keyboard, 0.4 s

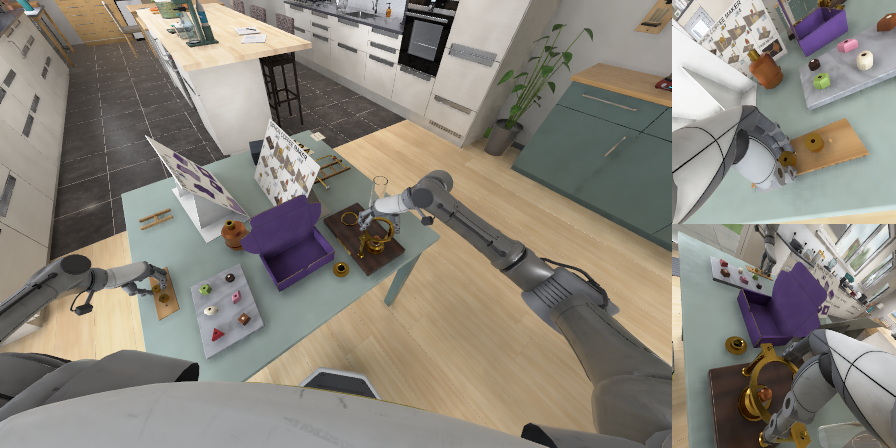R 147 594 463, -2 100 4, -97 -3 23, 102, tips 9 -9 133, 26 109 136, 7 110 136, -11 47 60. L -599 715 305, 0 100 0, -63 0 -77, 18, tips 16 -32 134, 26 -67 135, 7 -67 135, -11 -46 60. Base. Camera 737, 0 78 63, 100 0 0

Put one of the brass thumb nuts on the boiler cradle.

R> d4 r27 w4 e1 index 0 4 -1 middle -1 -2 -1 ring 0 -4 11 L> d5 r28 w6 x14
